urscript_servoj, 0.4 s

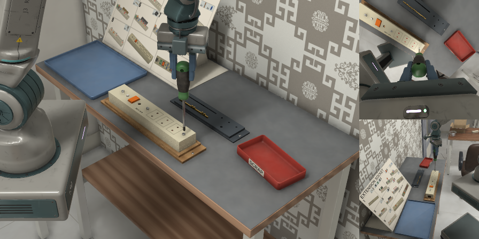R joints 12 13 39 119 -10 51 -46, 424 159 232, 0 0 -100, 98 -19 0, 31. Torso joints 580. Base. Camera 434 -976 951, -1 80 -60, 100 1 -1
servoj([0.2012, 0.2190, 0.6849, 2.0842, -0.1777, 0.8972, -0.7965])
rq_move(184)
set_torso([0.580])
set_base([0.000, 0.000, 0.0000])

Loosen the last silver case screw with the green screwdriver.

servoj([0.0577, 0.2020, 0.5186, 2.0787, -0.1246, 0.8947, 0.1149])
rq_move(205)
set_base([0.000, 0.000, 0.0002])
